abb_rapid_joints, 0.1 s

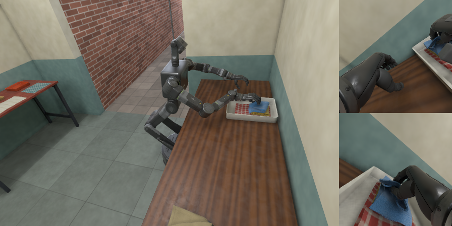R joints 60 7 -71 71 -26 -57 85, 690 27 72, 69 3 -72, 72 0 70, 3, tips 16 39 123, 21 57 125, 4 57 124, -13 54 122, -28 56 109. L joints 47 53 -51 116 11 -58 64, 572 230 113, 50 -5 -87, -87 0 -50, 59, tips 15 -10 125, 21 -84 126, 4 -84 126, -13 -84 122, -27 -86 109. Torso joints 252. Base. Camera 499 -1392 986, -32 75 -58, 94 30 -13
T_ROB_R: MoveAbsJ [59.6,7.0,-70.8,71.3,-25.9,-57.1,84.7], vmax, fine, tool0;
T_ROB_R: g_MoveTo 3.3;
T_ROB_R: Set_thumb [15.6,39.0,123.0];
T_ROB_R: Set_index [21.2,57.2,125.1];
T_ROB_R: Set_middle [3.8,57.5,124.3];
T_ROB_R: Set_ring [-12.9,53.7,121.9];
T_ROB_R: Set_little [-27.8,55.7,109.5];
T_ROB_L: MoveAbsJ [47.4,53.5,-50.9,116.4,11.0,-57.9,63.7], vmax, fine, tool0;
T_ROB_L: g_MoveTo 58.7;
T_ROB_L: Set_thumb [14.8,-10.2,124.6];
T_ROB_L: Set_index [21.0,-83.8,125.8];
T_ROB_L: Set_middle [4.1,-84.1,125.6];
T_ROB_L: Set_ring [-12.6,-84.2,121.7];
T_ROB_L: Set_little [-27.4,-86.3,109.5];
Set_torso [252.4];
Set_base [0.0,0.0,0.0];

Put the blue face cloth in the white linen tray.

T_ROB_R: MoveAbsJ [59.8,7.0,-70.6,71.4,-25.6,-57.1,84.4], vmax, fine, tool0;
T_ROB_R: g_MoveTo 0.0;
T_ROB_R: Set_thumb [15.6,42.0,122.0];
T_ROB_R: Set_index [21.2,54.2,124.1];
T_ROB_R: Set_middle [3.9,56.1,124.0];
T_ROB_R: Set_ring [-12.9,52.5,121.9];
T_ROB_R: Set_little [-27.8,55.1,109.5];
T_ROB_L: g_MoveTo 58.9;
T_ROB_L: Set_thumb [14.9,-10.0,124.6];
T_ROB_L: Set_index [21.0,-83.9,125.8];
T_ROB_L: Set_middle [4.1,-84.3,125.7];
T_ROB_L: Set_ring [-12.6,-84.4,121.8];
